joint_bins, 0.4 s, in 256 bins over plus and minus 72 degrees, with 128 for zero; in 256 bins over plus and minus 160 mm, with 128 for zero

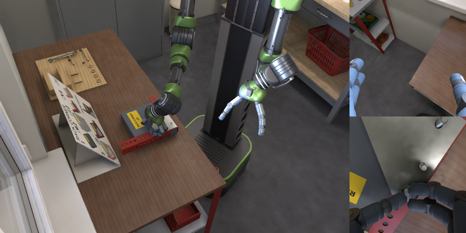R joints -30 25 57 -38 -95 -72, 556 -27 64, 0 0 -100, -22 98 0, 1, tips 0 -10 129, 12 11 131, -12 6 130. L joints 28 3 134 49 -108 80, 512 338 368, 62 16 -77, 12 -99 -11, 126, tips 0 75 145, 12 -74 147, -12 -74 147. Torso joints 773. Base. Camera 1267 600 1229, -54 -39 -74, -63 78 4

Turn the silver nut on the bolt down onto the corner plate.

135 143 103 161 107 195 0 128 130 127 128 127 127 128 126 127 128 128 128 128 128 128 255 128 128 128 128 128 128 128 128 128 128 128 128 128
